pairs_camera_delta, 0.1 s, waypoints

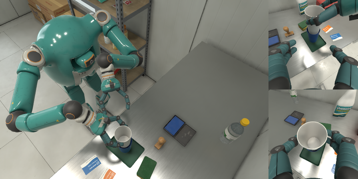R -55 197 779, 76 51 40, -25 80 -55, 64, tips 0 -44 145, 12 38 147, -12 37 146. L -86 92 858, 22 97 8, -96 23 -15, 94, tips 0 56 146, 12 -55 147, -12 -55 147. Camera 930, 0 -57 -82

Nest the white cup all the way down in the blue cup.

R: position x=+0 y=+24 z=+35 rotation rx=+0.5 ry=-0.4 rz=-0.5 grip=-15 thumb thumb_x=+0 thumb_y=+9 thumb_z=-1 index index_x=+0 index_y=-8 index_z=-1 middle middle_x=+0 middle_y=-8 middle_z=-1 | L: position x=+0 y=+0 z=+0 grip=+1 thumb thumb_x=+0 thumb_y=+0 thumb_z=+0 index index_x=+0 index_y=+0 index_z=+0 middle middle_x=+0 middle_y=+0 middle_z=+0
